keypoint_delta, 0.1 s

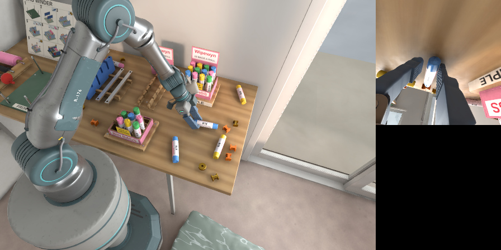R 63 808 628, 47 88 -11, 23 0 97, 34. Base. Camera 827, 2 80 59, 100 -2 0

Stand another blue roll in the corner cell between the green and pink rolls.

R500500500504499515497499485 B500500500
